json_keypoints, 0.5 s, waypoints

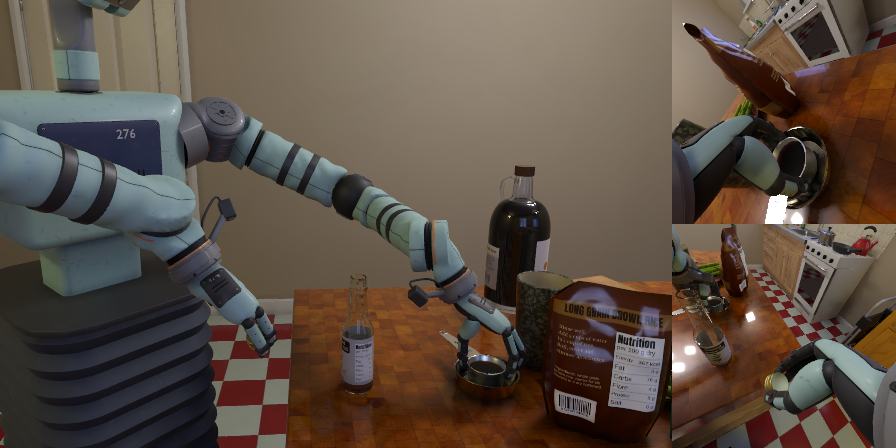R 408 28 128, -18 50 -85, 96 -11 -27, 21, tips 13 22 104, 19 56 105, 3 55 105. L 599 310 34, 0 0 -100, -94 -33 0, 49, tips 12 -8 104, 18 -70 105, 3 -70 105. Camera 878 -349 429, -64 73 -25, 75 66 0
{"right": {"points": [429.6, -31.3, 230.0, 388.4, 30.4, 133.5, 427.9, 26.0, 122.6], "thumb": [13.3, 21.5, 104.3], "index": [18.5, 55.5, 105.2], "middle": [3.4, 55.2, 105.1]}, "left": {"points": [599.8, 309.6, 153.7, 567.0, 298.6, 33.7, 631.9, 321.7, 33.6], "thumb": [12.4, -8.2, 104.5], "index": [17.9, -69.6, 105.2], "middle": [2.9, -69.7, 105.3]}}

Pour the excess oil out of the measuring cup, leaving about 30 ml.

{"right": {"points": [429.7, -31.4, 230.0, 395.6, 29.6, 131.5, 420.9, 26.7, 124.5], "thumb": [15.2, 42.5, 97.3], "index": [17.4, 42.6, 101.1], "middle": [3.6, 47.7, 102.8]}, "left": {"points": [599.9, 309.4, 165.9, 574.0, 300.9, 46.0, 624.9, 319.0, 45.9], "thumb": [12.9, -25.0, 102.5], "index": [17.5, -57.9, 104.1], "middle": [3.1, -63.0, 104.3]}}
